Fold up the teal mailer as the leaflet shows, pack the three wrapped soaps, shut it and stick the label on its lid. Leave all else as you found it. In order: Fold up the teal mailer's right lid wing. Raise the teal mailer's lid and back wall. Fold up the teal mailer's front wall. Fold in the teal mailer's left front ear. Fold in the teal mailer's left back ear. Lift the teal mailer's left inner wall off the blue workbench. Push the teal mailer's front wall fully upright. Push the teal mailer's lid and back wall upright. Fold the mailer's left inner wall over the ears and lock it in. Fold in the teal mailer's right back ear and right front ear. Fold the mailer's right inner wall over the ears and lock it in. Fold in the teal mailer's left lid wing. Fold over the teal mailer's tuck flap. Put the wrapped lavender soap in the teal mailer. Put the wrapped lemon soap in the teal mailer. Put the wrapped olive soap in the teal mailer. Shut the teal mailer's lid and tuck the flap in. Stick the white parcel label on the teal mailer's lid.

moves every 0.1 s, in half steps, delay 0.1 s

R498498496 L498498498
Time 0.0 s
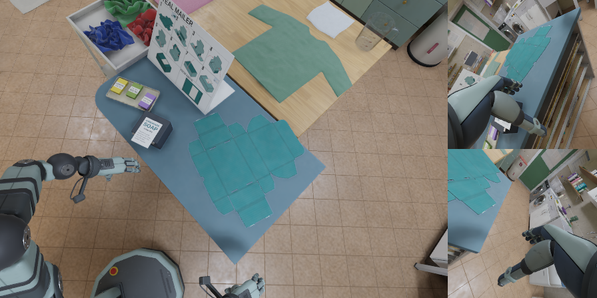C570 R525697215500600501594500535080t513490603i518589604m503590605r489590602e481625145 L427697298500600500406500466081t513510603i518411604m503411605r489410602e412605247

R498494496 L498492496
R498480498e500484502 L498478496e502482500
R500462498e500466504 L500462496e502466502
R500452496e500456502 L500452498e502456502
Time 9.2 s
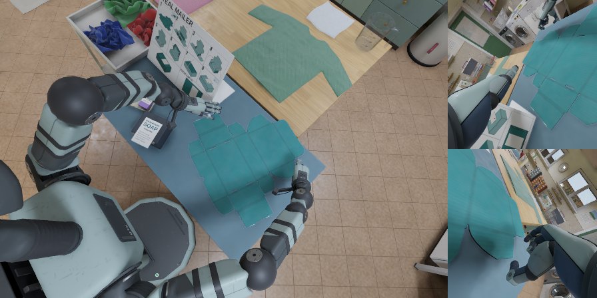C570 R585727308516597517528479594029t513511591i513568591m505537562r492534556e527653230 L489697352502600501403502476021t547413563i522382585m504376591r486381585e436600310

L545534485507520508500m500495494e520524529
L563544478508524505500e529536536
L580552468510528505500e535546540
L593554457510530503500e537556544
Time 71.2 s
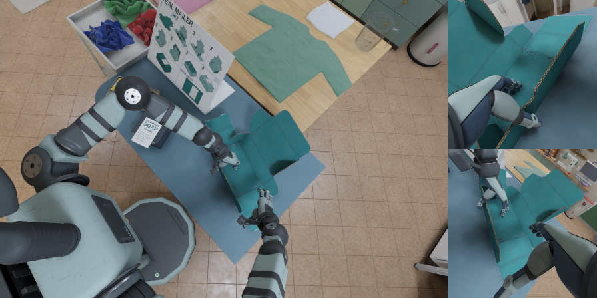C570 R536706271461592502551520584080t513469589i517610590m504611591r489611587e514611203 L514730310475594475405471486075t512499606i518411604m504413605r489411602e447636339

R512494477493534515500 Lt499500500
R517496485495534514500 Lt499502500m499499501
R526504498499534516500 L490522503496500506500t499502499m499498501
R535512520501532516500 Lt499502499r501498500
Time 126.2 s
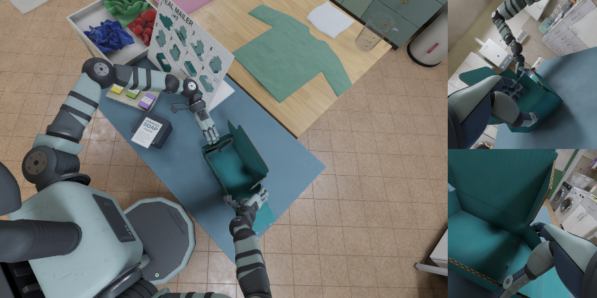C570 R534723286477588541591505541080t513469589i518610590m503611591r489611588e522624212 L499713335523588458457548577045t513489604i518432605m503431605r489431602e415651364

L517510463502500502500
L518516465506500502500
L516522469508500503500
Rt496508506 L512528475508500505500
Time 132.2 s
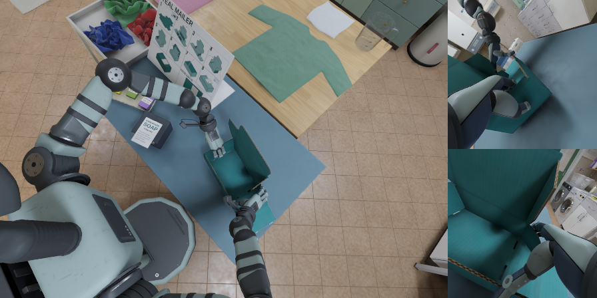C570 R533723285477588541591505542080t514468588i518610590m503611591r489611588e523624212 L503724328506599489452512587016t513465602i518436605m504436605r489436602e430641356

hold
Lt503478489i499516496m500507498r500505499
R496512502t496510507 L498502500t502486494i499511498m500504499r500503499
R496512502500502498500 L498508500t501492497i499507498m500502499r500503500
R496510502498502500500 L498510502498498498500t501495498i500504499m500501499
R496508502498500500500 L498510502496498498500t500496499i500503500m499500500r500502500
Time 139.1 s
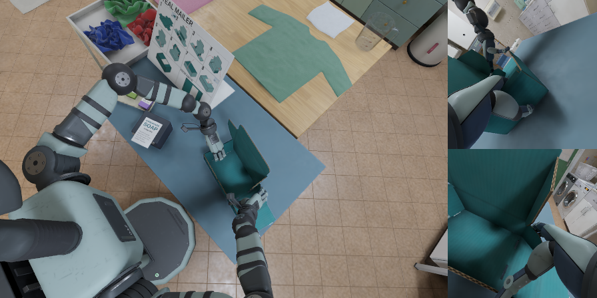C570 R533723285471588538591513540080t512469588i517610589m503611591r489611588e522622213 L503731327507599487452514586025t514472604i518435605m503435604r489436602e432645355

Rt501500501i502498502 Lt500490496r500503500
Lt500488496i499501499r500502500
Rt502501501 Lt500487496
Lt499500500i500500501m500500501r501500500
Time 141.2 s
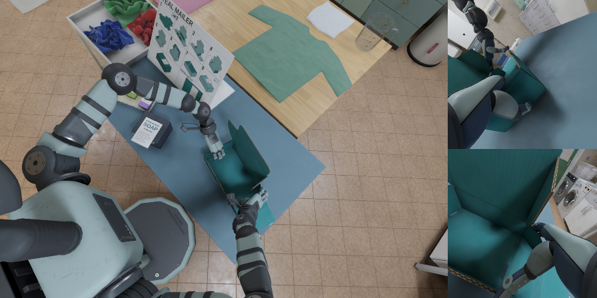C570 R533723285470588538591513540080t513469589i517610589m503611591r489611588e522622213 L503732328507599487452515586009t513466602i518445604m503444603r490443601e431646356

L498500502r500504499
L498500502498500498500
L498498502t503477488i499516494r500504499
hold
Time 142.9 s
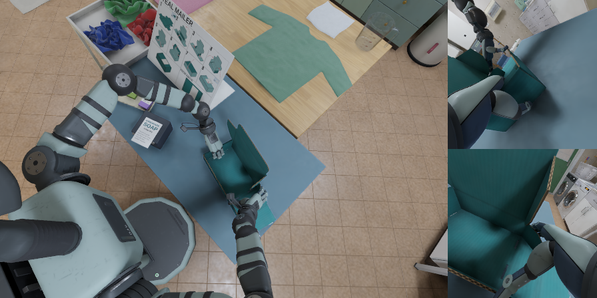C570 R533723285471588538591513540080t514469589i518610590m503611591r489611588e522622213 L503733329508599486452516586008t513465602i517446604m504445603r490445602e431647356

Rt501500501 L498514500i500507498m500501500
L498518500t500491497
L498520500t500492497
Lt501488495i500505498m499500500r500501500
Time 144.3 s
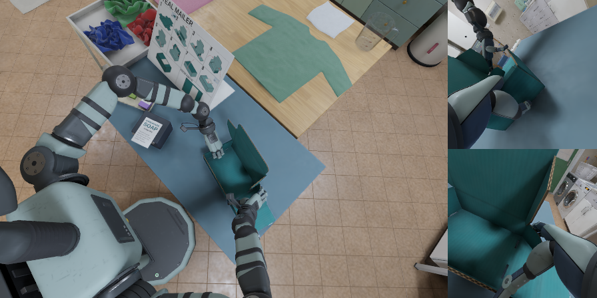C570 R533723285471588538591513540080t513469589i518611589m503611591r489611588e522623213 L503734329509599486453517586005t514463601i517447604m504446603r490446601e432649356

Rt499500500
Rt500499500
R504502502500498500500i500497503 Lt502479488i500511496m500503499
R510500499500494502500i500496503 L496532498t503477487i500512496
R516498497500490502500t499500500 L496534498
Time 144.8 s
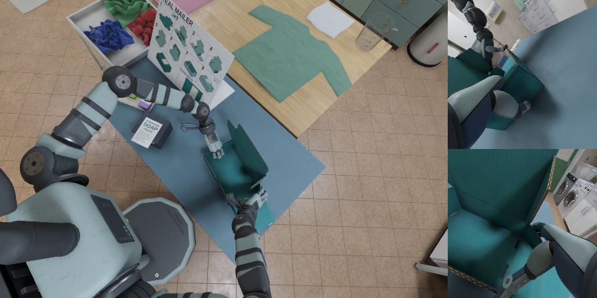C570 R533723285470588538590513541080t513468589i518610590m503611591r489611588e522623213 L503734329509599486453517586004t514463601i518447603m504446603r490446601e432649356

R520498495500490502500 L496536498i499512496
R522498494500490502500 L494538498
R522498494500490502500i500501499 L494540498
R520498497502492500500i500503498
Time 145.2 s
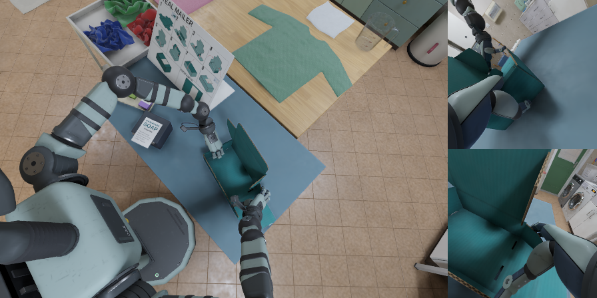C570 R536722284467587535587514548080t512469589i518607592m503611591r489611588e523624210 L503734329510598486453517586004t514463601i518447604m504446603r490446602e432649356

R512498499
hold
hold
hold
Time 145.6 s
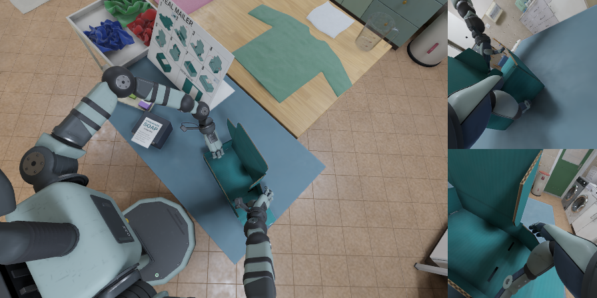C570 R538722284466587535586513550080t512469589i518610590m503611591r489611588e523624209 L503734329510598485453518586004t514463601i518447604m504446603r490446602e432649356

hold
hold
R504502500
hold
R504504500
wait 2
L494540498
L494540498498498502500t502484492i499508498m500501500r500501500
L494538500t501489496i499505499m500499501
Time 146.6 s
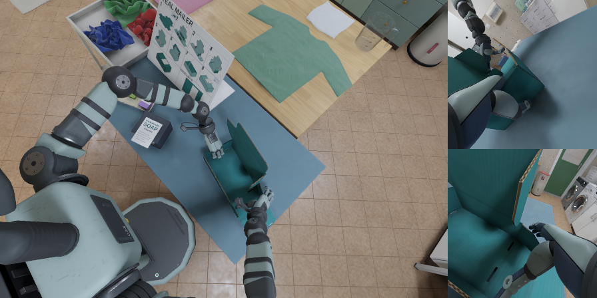C570 R538722284466587535586513550080t512469589i518610590m503611591r489611588e523625209 L503734329510598485453518586004t514463601i518447604m504446603r490446602e431650356

L494538500498498502500t500493498i499502500m500498501r500500501
L494538500498500502500t500496499i499501500m500497501
L494538500498500502500t500497499i500499500r500499500
Lt500499500m500497501
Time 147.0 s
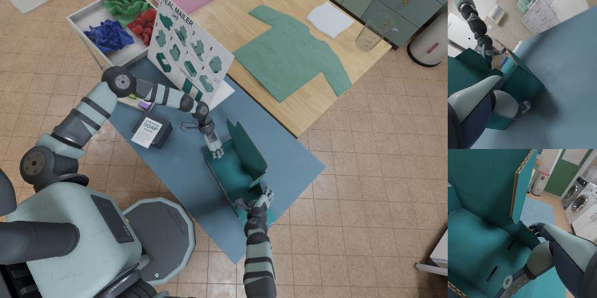C570 R539722283466587535586513550080t512469589i518610590m503611591r489611588e523625209 L503734329511598483453521586006t514464601i517447604m504444604r490446603e431651357

L492536501500498504500i500499501
Lt499500501i500498501
Lt499500501
Li500498501
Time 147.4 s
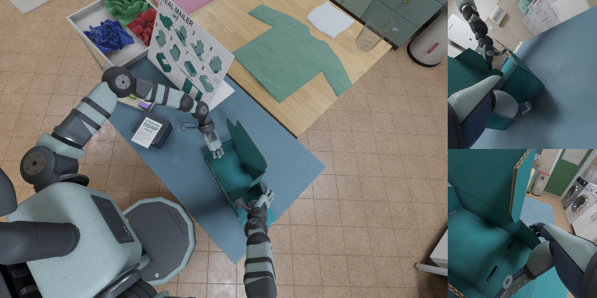C570 R539722283466587535586513550080t512469589i518610590m503611591r489611588e523624209 L503734329512598482453521586008t514465602i518446603m504443604r490445602e430651357

L494530498t500501500i500499500m500499500
L494522498504500506500t500500499i500501500m500501500
L494516498504500506500
L494508498504498506500t500499500e502502500
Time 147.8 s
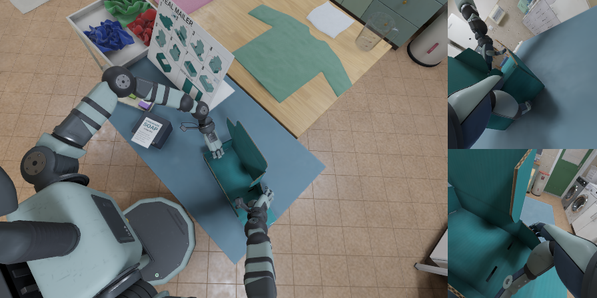C570 R539722284466587535586513550080t512469589i518610590m503611591r489611588e523624208 L503734329510598484453519586008t514465602i518446603m504443604r490445602e431649357

L494502498504498506500t500499500
R498498500 L496494498504500504500
L496488498504500502500m500501500
L498484496504500502500t501498500m500502500
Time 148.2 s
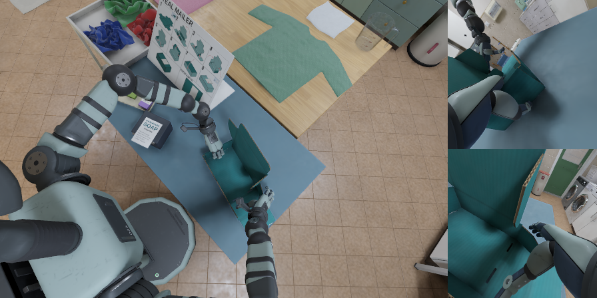C570 R539723284466587535586514550080t512469589i518610590m503611591r489611588e523624208 L503733329508599487452515586009t514466602i518446604m504444604r489445602e431647356

L498482496m500503500
L498482496504500502500t501497499
L498490498502500502500t501496499i500502499
hold
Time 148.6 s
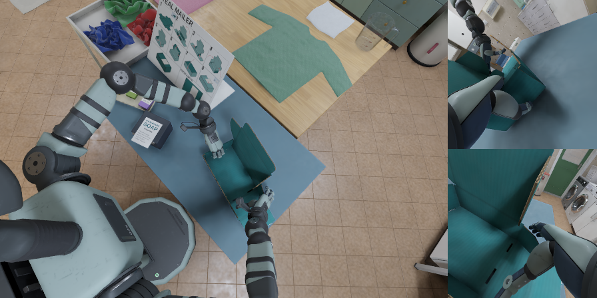C570 R539722284466587535586513550080t512469589i518610590m503611591r489611588e523624208 L503730328506599489452512587008t514466602i518446604m504446604r489445602e431644356

Lm500502499
Lt500496498
hold
Lt500496498i500502499
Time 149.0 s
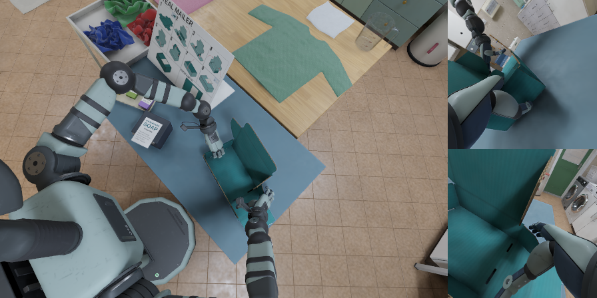C570 R539722284466587535586513550080t512469589i518610590m503611591r489611588e523624208 L503730328506599489452512587007t514466602i518446603m504446604r489445602e431644356

L496498498t500495498m500502499
L494498498
hold
hold
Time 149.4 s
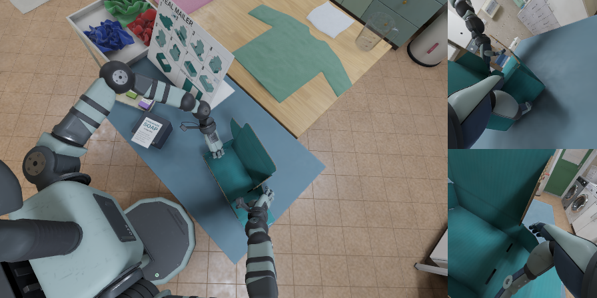C570 R539722284466587535586513550080t512469589i518610590m503611591r489611588e523624208 L502730328506599489452512587007t514466602i518446603m504446604r489445602e430644356

L498498500m500502499
Lt501494498
L498500498t501497498i499499500m500499499r500497500
L498506498t500501499i499495501m500495500r500494500
L498512498t500502499i499494501m500494500r500495500
L498512498t500503499m500495500
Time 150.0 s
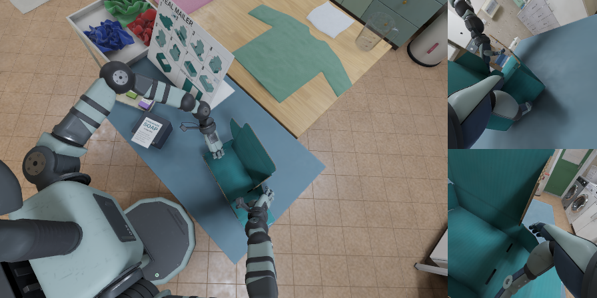C570 R539722284466587535586513550080t512469589i518610590m503611591r489611588e523624208 L502731328506599489452512587013t514467601i517442604m504442604r489440602e431645356

L498508498i500497500
Lt500502500i501499500
L498500498m500501500
L500496496i501501500
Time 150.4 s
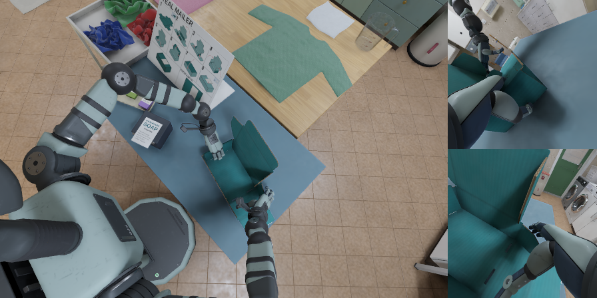C570 R539722284466587535586513550080t512469589i518610590m503611591r489611588e523624208 L502732328506599489452512587019t514471602i518439604m504439604r489439602e431645356

Lt501500500i500502500
Lm500502500
hold
Lt500499500
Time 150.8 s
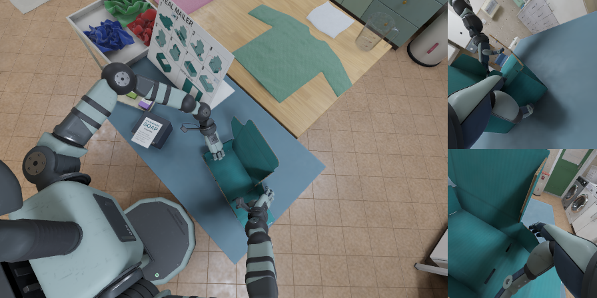C570 R539723284466587535586513550080t512469589i518610590m503611591r489611588e523624208 L503732328506599489452512587019t514472602i518440604m504440604r489439602e431645356

hold
Ri504507495m500496506r497501501 Lt500498500m500502500
Ri504508494m500497505
Ri504507494m500498504r497502500 Li500501499
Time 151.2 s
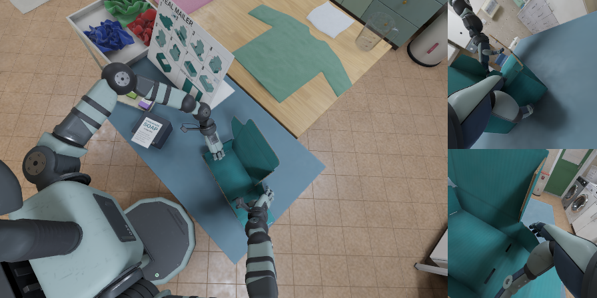C570 R539723284466587535586513550080t512469589i521615586m503609595r487612588e523624208 L503732328506599489452512587019t514472602i518440604m504441604r489439602e431645356

Ri502505495m500503501r498503499 Lt500497500
Rm500504500r499504498
Rm500504499r500504498
Rm500505498r500504497
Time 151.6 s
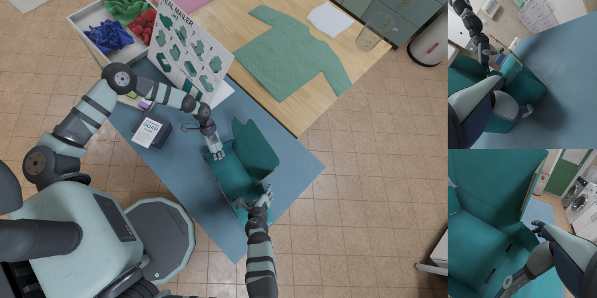C570 R539723284466587535586513550080t512469589i523620582m503613595r486617586e523624208 L503732328506599489452512587018t514471603i518441603m504441604r489439602e431645356

Rm500505498r500504496
Rm500504498r499504496 Lt499498499i500501501
Rm500504498 Lm501501499
Rm500504498
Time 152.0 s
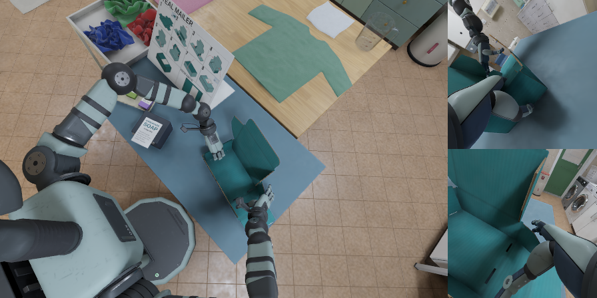C570 R539723284466587535586513550080t512469589i523620582m503619592r485622582e523624208 L503732328506599489452512587017t514470602i518441604m504441604r489439602e431645356

hold
Rm500503498 Lt500498499m500501499
Rm500503498
Rm500503498
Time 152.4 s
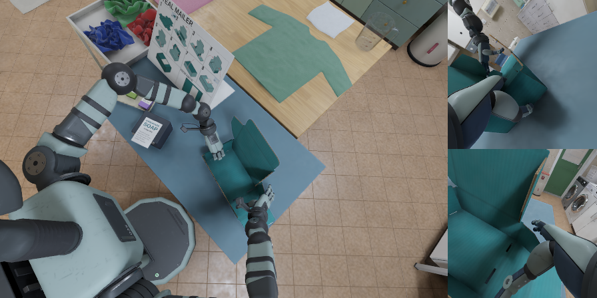C570 R539723284466587535586513550080t512469589i523620582m503622590r485622582e523624208 L503732328506599489452512587017t514470602i518441604m504441604r489439602e431645356

R494496498m500503498 Li500500499
Rm500503498 Lm499501500
R496496498m500503498
Rm500503498
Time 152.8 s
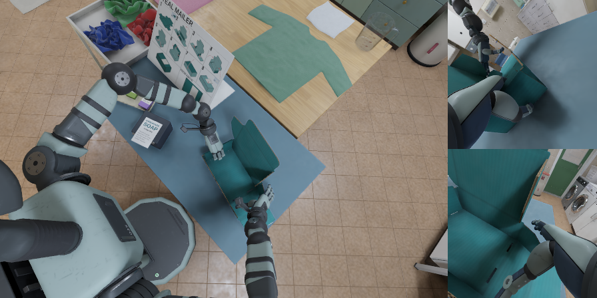C570 R539722284466587535586513550080t512469589i523620582m503627587r485622582e522624208 L503732328506599489452512587017t514470602i518440604m503441604r489439602e431645356

Rm500502498
hold
R496500496 L498500500504500494500
R491500491498502502500 L496500500507500485500i500501500
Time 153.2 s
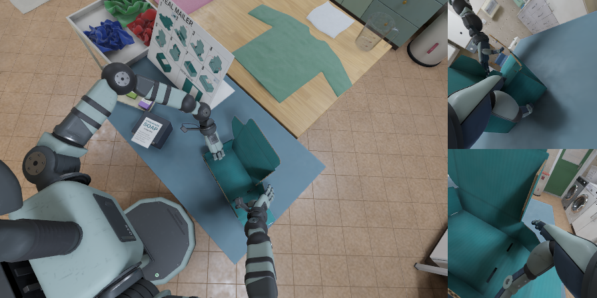C570 R538722283466587535586513550080t512469589i523620582m503628586r485622582e522624208 L503732328507599490452512587017t514470602i518440604m503441604r489439602e431645356

R489500485 L496500500510500477500
R487500485500502502500 L496500498510500475500
R489502485500502500500 L496502498510502475500m501502500
R489502487500502500500 L496502500510502477500t500499500
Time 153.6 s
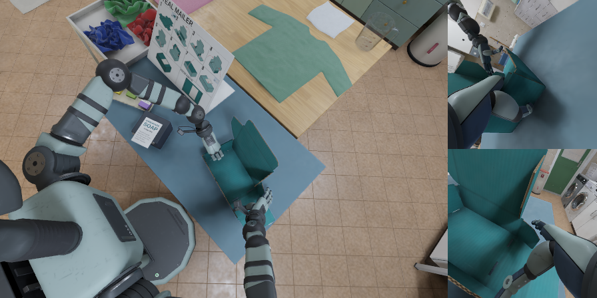C570 R536723280465587535586515548080t512469589i523620582m503628586r485622582e522623206 L503733328526597498455514588017t514470602i518440604m504441604r489439602e427644358

R491502489500504500500 L498502500509500483500
R491504491502506498500 L498504500505500490500m500501500
R491506493502506494500 L498506500
R494506496501506492500 L496506500500500498500
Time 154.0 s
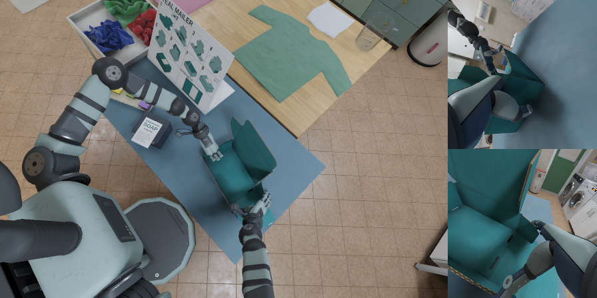C570 R535724278469587538589512545080t512469589i523620581m503628586r485622582e522624204 L503733328532595501456514589017t515471602i518441604m504441604r489439602e425644359

R496506502502504494500 L496506500
R494504506502504496500
R495502508
R493502513 Lt499498500i500501501
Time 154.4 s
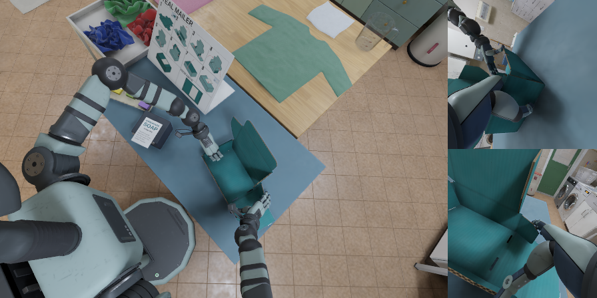C570 R535724279472588539590510543080t512468588i523620581m503628586r485622582e523624206 L503733328532595501455514588017t515471602i518441604m504441604r489439602e425644359

R493502517
R493502517 Lt498498499
R493500517500502500500i500500501 Li500501500m499500500
R493500517i500499502 Lt498497499
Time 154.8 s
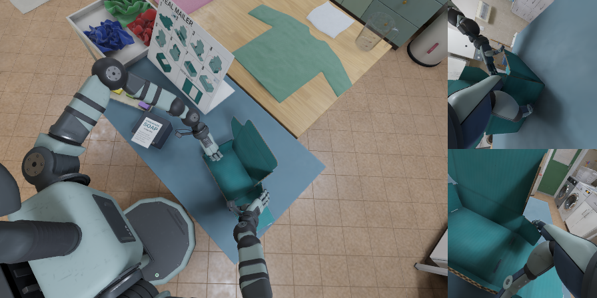C570 R534724282471587539590511543080t511469588i522622580m503628586r485622582e522624208 L503733328532595501455514588018t514472602i518441605m504441604r489439602e425644359

R493500515i500498503 Lt499497499i500500499
Ri500496504 L498504500
R496502504i501499500 Lt499496499m501500500
Ri503502497
